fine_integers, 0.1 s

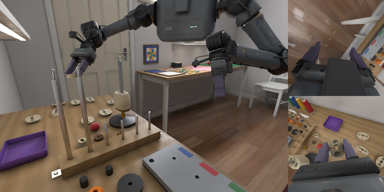R 534 -337 204, 74 7 -66, 10 -100 0, 46. L 329 223 122, 31 18 -93, 95 -10 30, 94. Base. Camera 962 201 297, -85 -42 -31, -44 90 -2
53377,-33697,20400,-28263,-1375,-12686,4557,32897,22344,12237,22045,20473,5403,9400,0,0,0

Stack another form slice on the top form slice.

51497,-28918,23201,-26802,-5227,-12028,4124,32918,22361,12250,22046,20473,5414,9400,7,17,-2
